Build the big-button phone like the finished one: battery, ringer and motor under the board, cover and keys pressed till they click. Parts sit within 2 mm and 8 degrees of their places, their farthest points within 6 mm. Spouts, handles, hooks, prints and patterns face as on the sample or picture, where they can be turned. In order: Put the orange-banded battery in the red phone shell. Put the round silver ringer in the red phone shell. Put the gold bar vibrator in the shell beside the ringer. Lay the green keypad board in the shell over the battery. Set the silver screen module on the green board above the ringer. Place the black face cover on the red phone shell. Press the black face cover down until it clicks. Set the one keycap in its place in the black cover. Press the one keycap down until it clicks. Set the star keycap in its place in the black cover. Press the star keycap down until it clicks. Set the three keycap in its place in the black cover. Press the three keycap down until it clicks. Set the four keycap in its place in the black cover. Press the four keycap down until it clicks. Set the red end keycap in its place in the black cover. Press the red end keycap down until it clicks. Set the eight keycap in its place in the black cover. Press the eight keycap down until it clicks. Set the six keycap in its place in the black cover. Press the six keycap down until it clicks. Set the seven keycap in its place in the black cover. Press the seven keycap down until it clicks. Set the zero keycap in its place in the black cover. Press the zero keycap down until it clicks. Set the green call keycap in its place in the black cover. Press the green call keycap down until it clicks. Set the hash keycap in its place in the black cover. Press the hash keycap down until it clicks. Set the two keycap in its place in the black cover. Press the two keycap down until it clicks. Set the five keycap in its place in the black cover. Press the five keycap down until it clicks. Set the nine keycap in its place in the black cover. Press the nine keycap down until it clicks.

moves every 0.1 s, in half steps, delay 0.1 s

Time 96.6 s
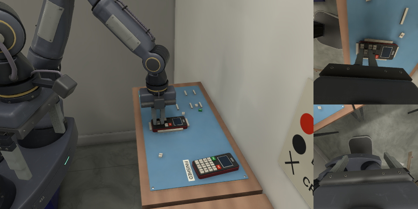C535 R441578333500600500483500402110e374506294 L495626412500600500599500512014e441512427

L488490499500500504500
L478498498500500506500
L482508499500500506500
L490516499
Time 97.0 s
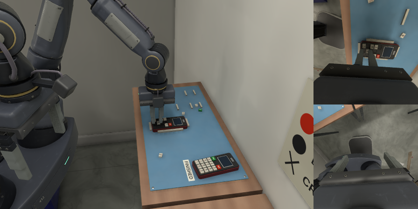C535 R441578333500600500483500402110e374506294 L493624412498600500599502512014e440511427

L498524500
L498536500
L498536500
L496536500
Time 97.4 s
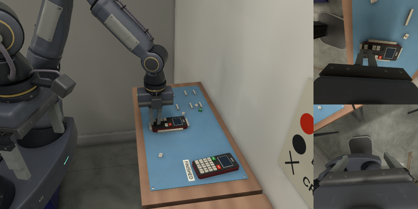C535 R440578333500600500483500402110e374506294 L492625412498600500599502512013e441511427

hold
hold
L496506500
L502482504500502504505
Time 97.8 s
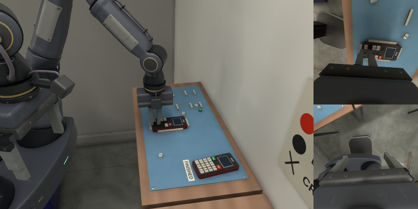C535 R440578333500600500483500402110e374506294 L492625412498600500599502512013e441511427

L527468518498510502500
L555464538498518498500
L582478556500524498500
L597494565500528496500
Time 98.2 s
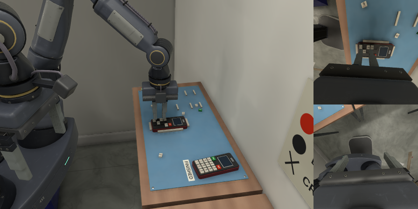C535 R441578333500600500483500402110e374506294 L498621415497600500600503506018e441512429

L594516563500528496500
L574530552500522496500
L542524531500514498500
hold
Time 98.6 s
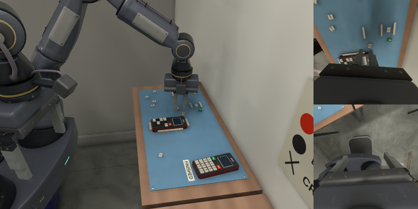C535 R441578333500600500483500402110e374506294 L516623428499600500599501488018e452520432

L498498500
hold
L498502500
L498512500
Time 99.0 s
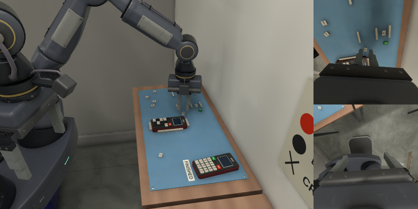C535 R441578333500600500483500402110e374506294 L518624429500600500599500485018e454521432

L498522500
L498522500
L498518500
hold
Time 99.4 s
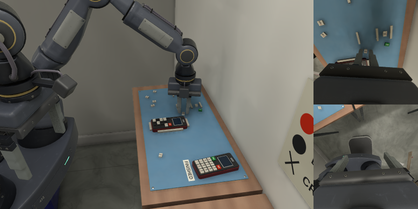C535 R441578333500600500483500402110e374506294 L518628429500600500599500485018e455523432

L498502500
hold
L498498500500500498488
hold
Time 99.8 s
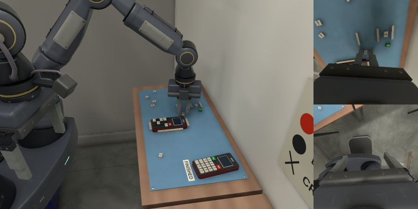C535 R441578333500600500483500402110e374506294 L518629429500600500599500485018e456523432

hold
hold
hold
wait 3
L498474500e491494509
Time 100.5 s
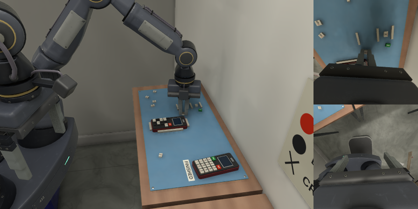C535 R441578333500600500483500402110e374506294 L518629429500600500599500485009e455523432

L498452500500502500500
L496454498500508500500
L494474494500520500500
L491488489500538500500
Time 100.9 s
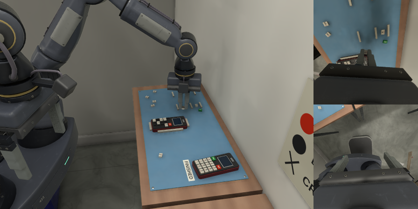C535 R441578333500600500483500402110e374506294 L518622429500600500598500481009e452520434

L485492487500556500500
L479494482500576500500
L476494478500592500500
L474494476500600500500
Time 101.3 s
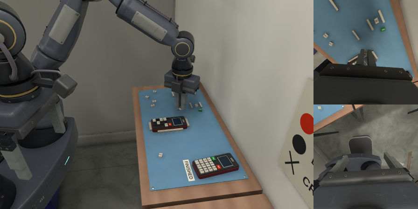C535 R441578333500600500483500402110e374506294 L515620426500600500581500441009e450519436

L474494472500606500500
L474496474500606500500
L472498474500608500500
L472500474500610500500
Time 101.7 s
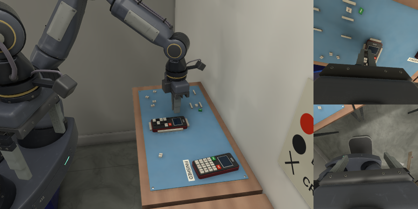C535 R441578333500600500483500402110e374506294 L510620420500600500518500402009e447518439

L474500474500606500500
L474500474500606500500
L472502474500608500500
L472504474500604500500
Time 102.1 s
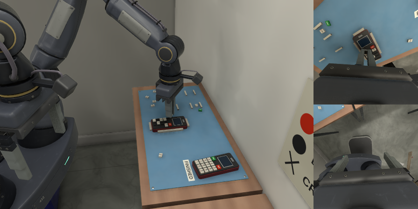C535 R441578333500600500483500402110e374506294 L505620415500600500445500417009e446518443

L474504474500600500500
L480502478500586500500
L483504483500568500500
L487508489500550500500
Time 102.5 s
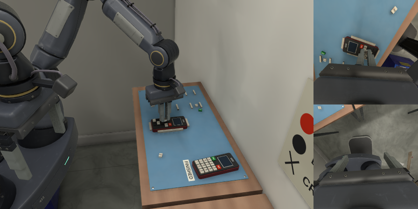C535 R441578333500600500483500402110e374506294 L500621410500600500405500469009e445518445

L490512493500530500500
L494508498500514500500
hold
hold
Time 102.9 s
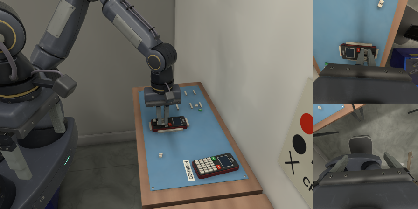C535 R441578333500600500483500402110e374506294 L499623409500600500401500488009e446519446

L498504500
L498510500
L498512500
L498508502500500500505
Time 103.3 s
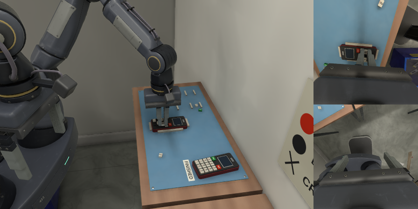C535 R441578333500600500483500402110e374506294 L499624409500600500401500488009e447519446

hold
hold
hold
hold
hold
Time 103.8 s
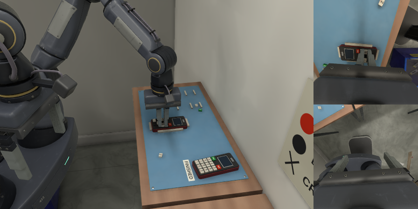C535 R441578333500600500483500402110e374506294 L499625409500600500401500488009e447520446

hold
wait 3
L498494500
L496490500
L486492497500500504500
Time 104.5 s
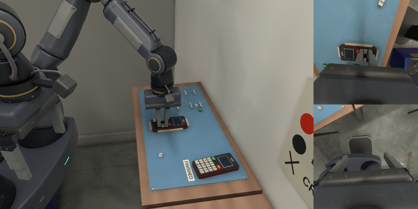C535 R441578333500600500483500402110e374506294 L498625409500600500401500488014e447520446

L478500496500500506500
L482508497500500506500
L492516499
L498524500
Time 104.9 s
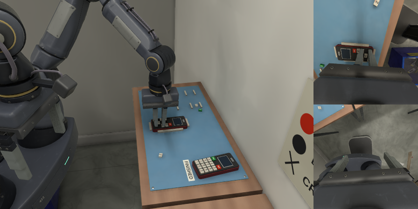C535 R441578333500600500483500402110e374506294 L496625408497600499401497488014e447519446

L496534500
L496536500
hold
hold
